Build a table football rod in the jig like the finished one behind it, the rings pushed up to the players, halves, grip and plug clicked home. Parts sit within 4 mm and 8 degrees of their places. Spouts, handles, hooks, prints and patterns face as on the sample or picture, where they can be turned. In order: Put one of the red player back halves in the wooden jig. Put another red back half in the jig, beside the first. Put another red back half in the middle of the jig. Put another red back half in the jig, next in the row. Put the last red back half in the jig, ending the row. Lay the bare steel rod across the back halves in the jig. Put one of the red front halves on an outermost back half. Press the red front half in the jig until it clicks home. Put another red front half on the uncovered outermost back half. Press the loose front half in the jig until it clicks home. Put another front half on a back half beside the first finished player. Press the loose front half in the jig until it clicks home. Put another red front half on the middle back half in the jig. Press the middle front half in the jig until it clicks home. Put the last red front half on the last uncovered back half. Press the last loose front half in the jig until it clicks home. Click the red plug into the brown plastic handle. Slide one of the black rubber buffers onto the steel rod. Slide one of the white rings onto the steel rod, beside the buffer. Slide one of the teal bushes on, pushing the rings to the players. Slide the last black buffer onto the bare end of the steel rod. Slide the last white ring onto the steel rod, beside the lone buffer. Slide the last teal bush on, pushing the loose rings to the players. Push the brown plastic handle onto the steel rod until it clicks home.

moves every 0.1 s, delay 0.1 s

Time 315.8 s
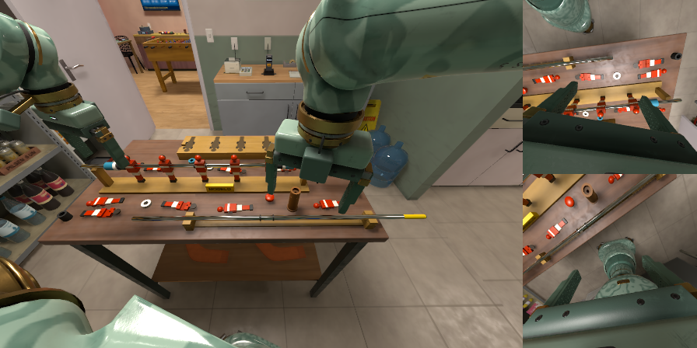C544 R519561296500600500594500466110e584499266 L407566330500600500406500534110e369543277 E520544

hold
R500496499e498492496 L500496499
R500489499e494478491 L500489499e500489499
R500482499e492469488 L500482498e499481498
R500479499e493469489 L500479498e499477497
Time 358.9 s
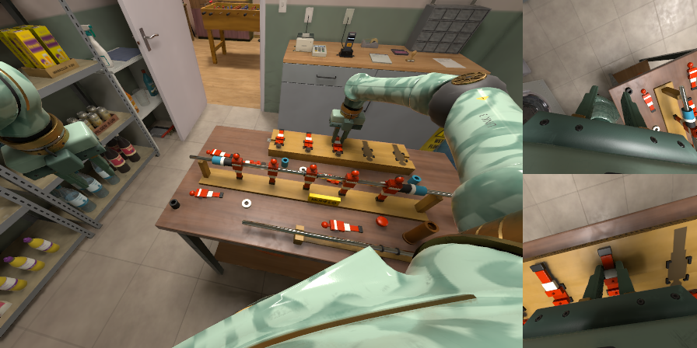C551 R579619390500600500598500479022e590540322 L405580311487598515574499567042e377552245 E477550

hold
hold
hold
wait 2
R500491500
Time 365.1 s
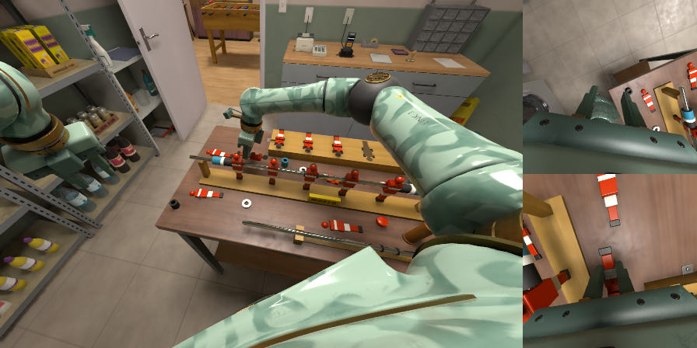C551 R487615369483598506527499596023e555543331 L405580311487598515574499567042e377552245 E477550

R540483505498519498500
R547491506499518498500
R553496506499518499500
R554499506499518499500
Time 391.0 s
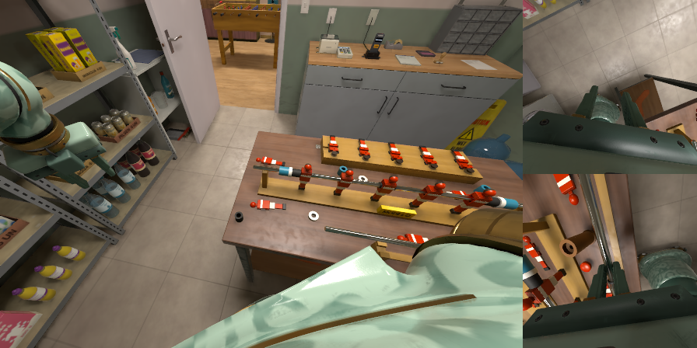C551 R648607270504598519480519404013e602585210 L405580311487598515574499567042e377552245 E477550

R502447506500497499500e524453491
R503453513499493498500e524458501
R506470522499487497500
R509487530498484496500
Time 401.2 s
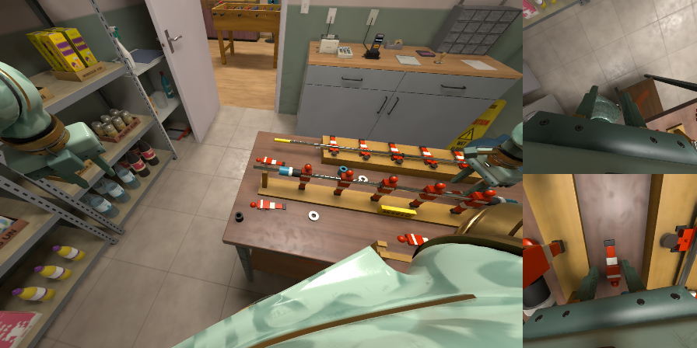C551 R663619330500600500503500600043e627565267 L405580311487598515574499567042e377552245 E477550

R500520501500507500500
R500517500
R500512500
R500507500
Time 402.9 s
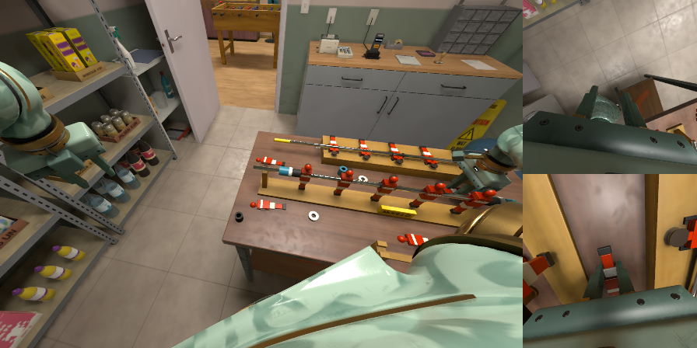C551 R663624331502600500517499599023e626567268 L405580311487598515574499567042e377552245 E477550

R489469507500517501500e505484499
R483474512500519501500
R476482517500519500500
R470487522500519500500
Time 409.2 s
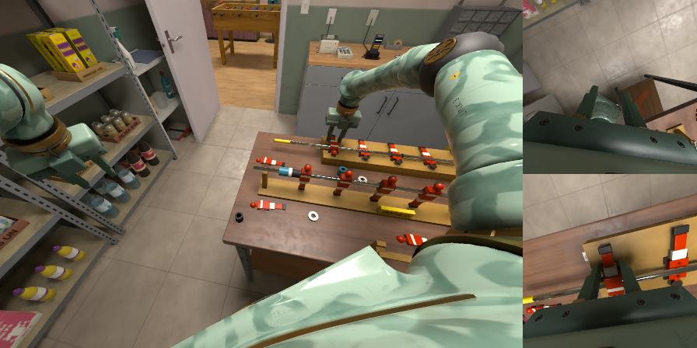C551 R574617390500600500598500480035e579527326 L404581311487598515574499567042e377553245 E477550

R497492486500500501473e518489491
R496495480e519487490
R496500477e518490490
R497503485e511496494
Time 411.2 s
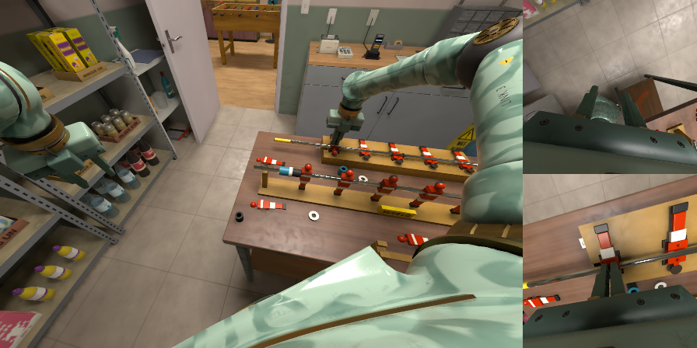C551 R572615383500600502598500480005e588522322 L405580311487598515574499567042e377552246 E477550

R501500500
hold
R501498500
R500496499
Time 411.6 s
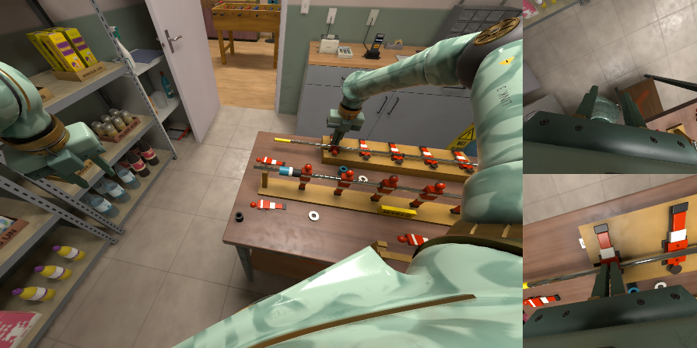C551 R572614383500600501598500480005e588522322 L405580311487598515574499567042e377552245 E477550

R500496499
hold
hold
R500505500499500500500
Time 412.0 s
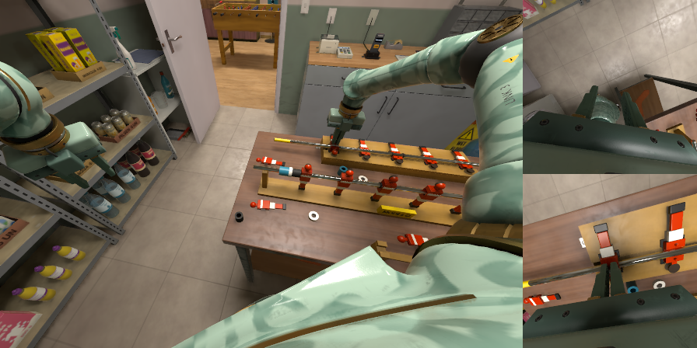C551 R573613382500600501598501480005e588521321 L405580311487598515574499567042e377552245 E477550

R500509500498500500500
R500503499
R500496500500500500530
R501494504
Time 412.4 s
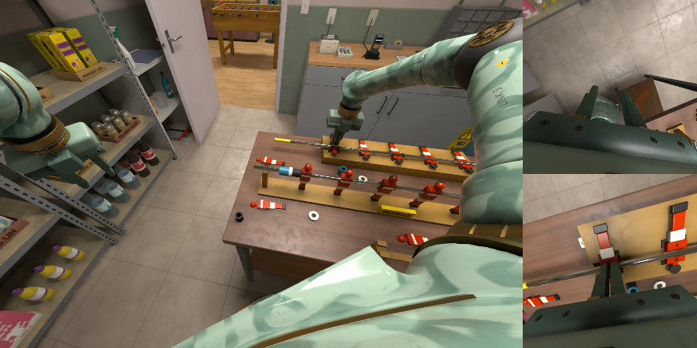C551 R573615382500600500598500480005e587523322 L405580311487598515574499567042e377552245 E477550

R502494509 L500500499
R504499515
R505504520499500500500e476513511
R502508514500500500500e474507511
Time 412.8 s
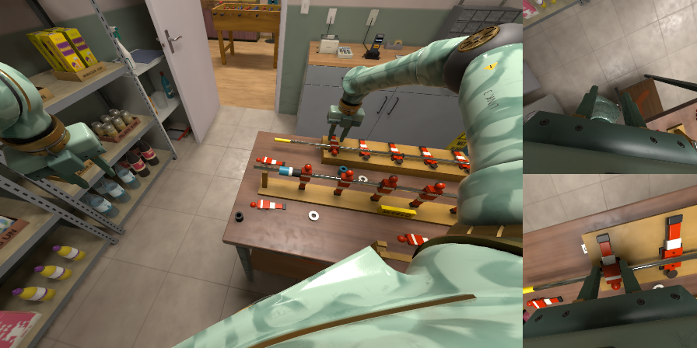C551 R574613387500600500598500480035e586525323 L405580311487598515574499567042e377552245 E477550

R500506505e485500505
Re497500502
R501500499
hold
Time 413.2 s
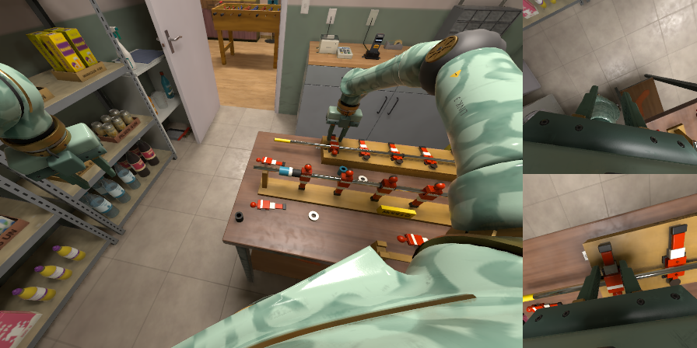C551 R574616390500600500598500480035e579527326 L405580311487598515574499567042e377553245 E477550

hold
R500501499503500499500
R500501499506500499500
R500501500509499498500e513489493
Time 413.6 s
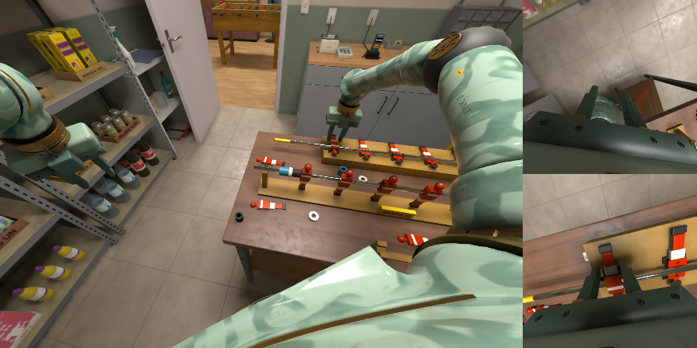C551 R574616390501600503598500480035e579526326 L405580311487598515574499567042e377553245 E477550

R500501500511499498500
R500501500509500499500e513491492
R499500499506500499500
R500500500504500500500
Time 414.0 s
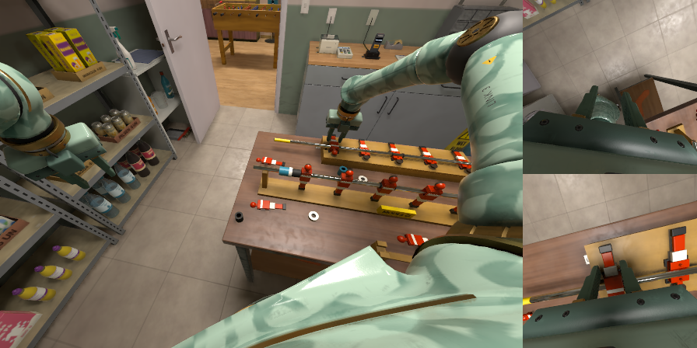C551 R574617390503599516598500480035e584521323 L404580311487598515574499567042e377553245 E477550

R500500500502500500500
hold
hold
R500499499500500500479
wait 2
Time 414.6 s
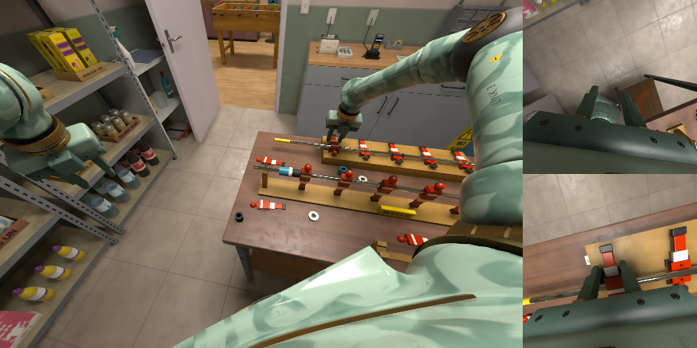C551 R574617390503598519598501481035e585520322 L405580311487598515574499567042e377553245 E477550

hold
hold
hold
hold
hold
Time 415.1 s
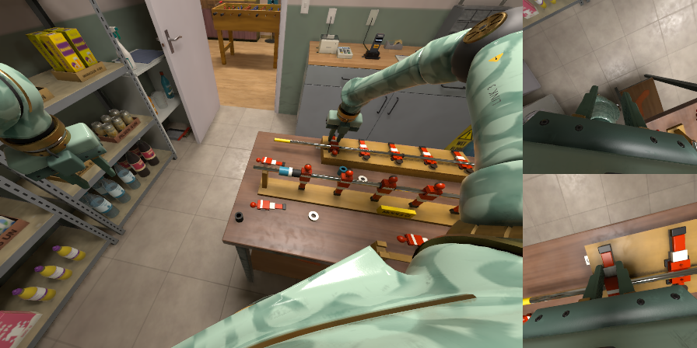C551 R574617390503598519598501481023e585520322 L404580311487598515574499567042e377553245 E477550

R500499500
R500498500
R500497500
hold
hold
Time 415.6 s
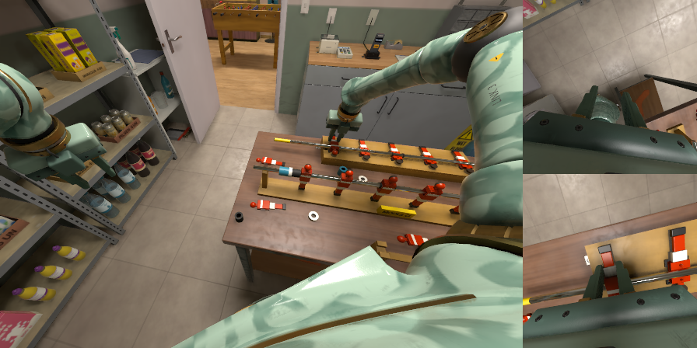C551 R574617390503598519598501481023e585520322 L404580311487598515574499567042e377553245 E477550

hold
R500500500
R500501500501500500513
R500501500
hold
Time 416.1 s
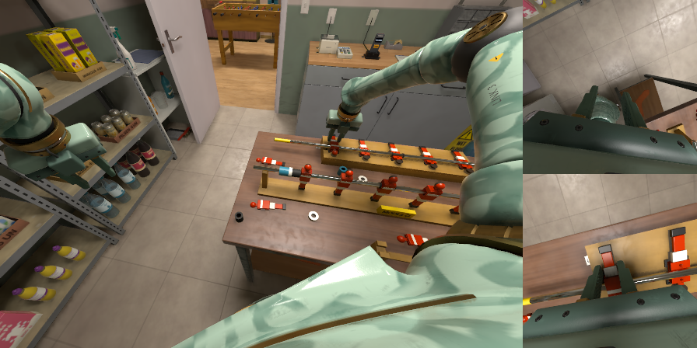C551 R574617390503598519598501480036e585520322 L404580311487598515574499567042e377553245 E477550

hold
hold
hold
R500492500
R500482499e507492495
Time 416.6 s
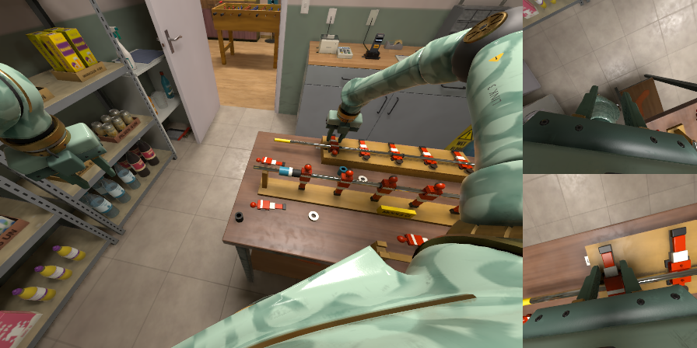C551 R574617390503598519598501481036e585520322 L405580311487598515574499567042e377553245 E477550

R500470496e513486490
R501461492e514480487
R500455488
R500453486
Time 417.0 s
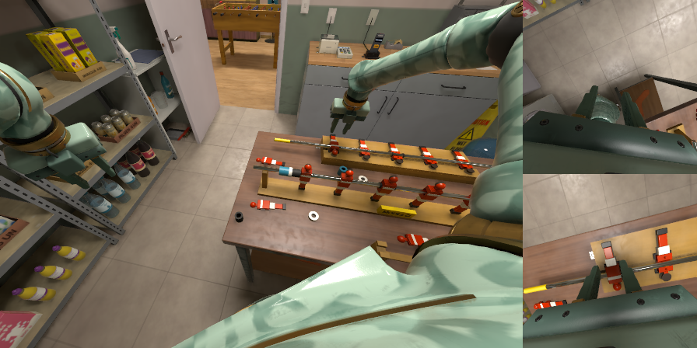C551 R574602388503598520598501481036e589514318 L405580311487598515574499567042e377552245 E477550

R501451485499500500500
R501453485
R501458486
R501467489
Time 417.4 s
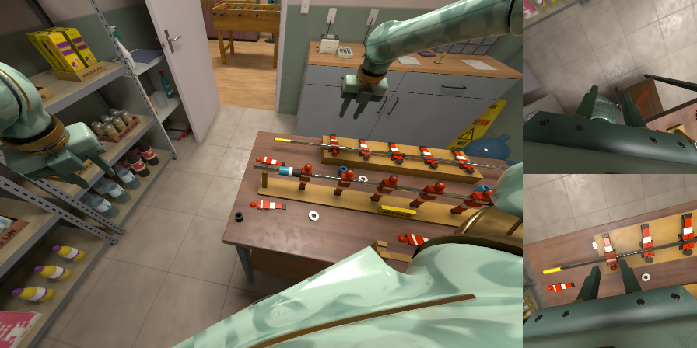C551 R574582382503598520598501481036e595502309 L405580311487598515574499567042e377552245 E477550

R500481494
R500493498
hold
hold
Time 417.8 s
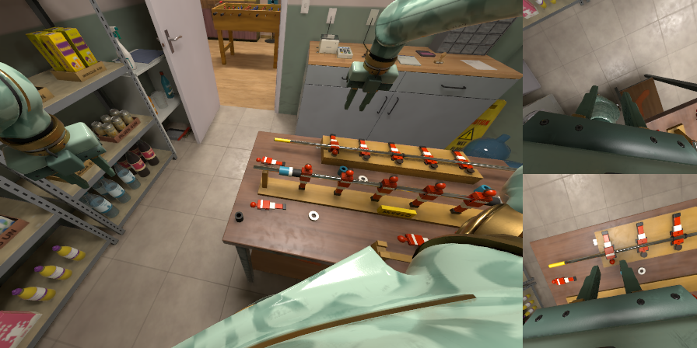C551 R575575380503598519598501480036e596498305 L405580311487598515574499567042e377552245 E477550

hold
R502499498
R506498495499502500500
R513496491498504501500
R518494487498506501500e515501489
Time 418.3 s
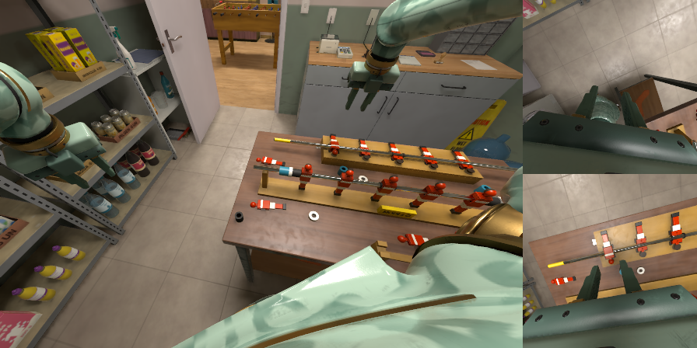C551 R576575379503598518598500479036e597498304 L405580311487598515574499567042e377552245 E477550

R522494482497508502500e521504485
R525495477496509503500e524507482
R526498472494510503500e526510479
R524500469493510504500e527514479
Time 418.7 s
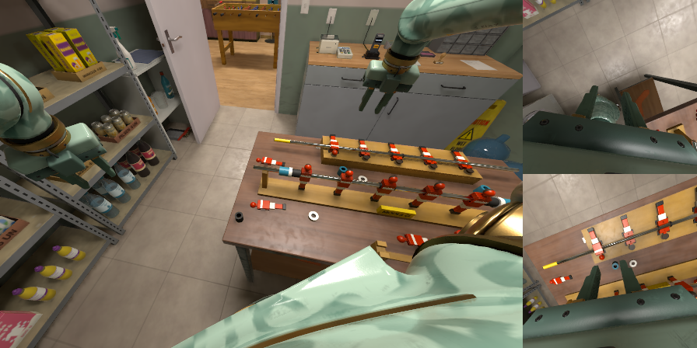C551 R585573372502599514595503469036e605499298 L404580311487598515574499567042e377553245 E477550

R520503467492509505500e527519479
R514507466491507505500e526525481
R507511466490505506500e524531484
R500513469490503506500e521535487
